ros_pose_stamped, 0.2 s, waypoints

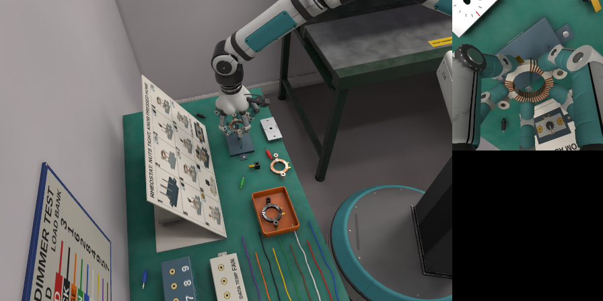R 700 -1 88, -6 -1 -100, 93 37 -6, 48, tips 0 -31 145, 31 -11 145, 20 26 146, -19 26 145, -28 -10 146. Camera 555 717 884, 16 -60 -78, -98 -17 -7
pose: {position: {x: 0.7003, y: -0.0014, z: 0.0877}, orientation: {x: -0.560, y: -0.828, z: 0.022, w: 0.024}}
gripper: {position: 0.0484}
thumb: {thumb_x: 0.0000, thumb_y: -0.0312, thumb_z: 0.1449}
index: {index_x: 0.0306, index_y: -0.0107, index_z: 0.1451}
middle: {middle_x: 0.0203, middle_y: 0.0265, middle_z: 0.1460}
ring: {ring_x: -0.0191, ring_y: 0.0257, ring_z: 0.1451}
little: {little_x: -0.0283, little_y: -0.0104, little_z: 0.1457}

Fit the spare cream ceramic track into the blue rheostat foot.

pose: {position: {x: 0.7000, y: -0.0012, z: 0.0530}, orientation: {x: -0.560, y: -0.828, z: 0.022, w: 0.024}}
gripper: {position: 0.0336}
thumb: {thumb_x: 0.0000, thumb_y: -0.0238, thumb_z: 0.1423}
index: {index_x: 0.0196, index_y: -0.0049, index_z: 0.1401}
middle: {middle_x: 0.0076, middle_y: 0.0133, middle_z: 0.1390}
ring: {ring_x: -0.0104, ring_y: 0.0165, ring_z: 0.1401}
little: {little_x: -0.0143, little_y: -0.0025, little_z: 0.1388}
